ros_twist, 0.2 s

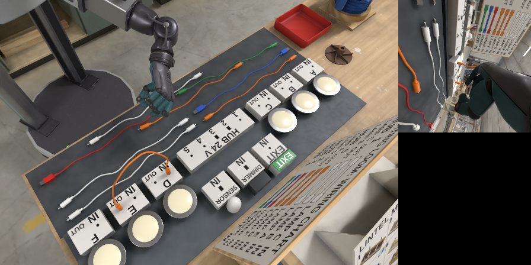R 659 -168 116, -32 -82 -48, 93 -38 1, 8, tips 17 29 104, 18 67 105, 6 37 87, -9 31 78, -18 32 70. Base. Camera 984 -482 769, -22 44 -87, 89 46 1

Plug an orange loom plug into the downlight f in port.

twist: {linear: {x: -0.067, y: 0.048, z: -0.062}, angular: {x: 0.45, y: -0.15, z: -0.02}}
gripper: {position: 0.008}
thumb: {thumb_x: 0.000, thumb_y: 0.000, thumb_z: 0.000}
index: {index_x: 0.000, index_y: 0.000, index_z: 0.000}
middle: {middle_x: 0.000, middle_y: 0.000, middle_z: 0.000}
ring: {ring_x: 0.000, ring_y: 0.000, ring_z: 0.000}
little: {little_x: 0.000, little_y: 0.000, little_z: 0.000}
cmd_vel: {linear: {x: 0.000, y: 0.000}, angular: {z: 0.00}}
